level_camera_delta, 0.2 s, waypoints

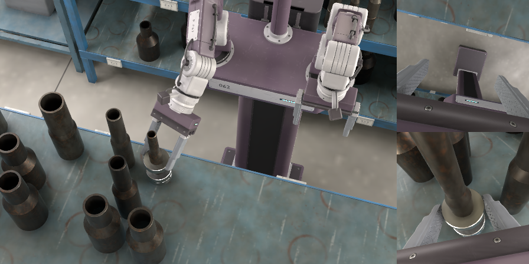R -134 1380 730, -41 70 -59, -82 0 58, 66. L 268 1275 762, 0 100 0, -96 0 29, 110. Camera 2869, -2 86 50, 100 2 0

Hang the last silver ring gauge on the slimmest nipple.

R500523500500500500490
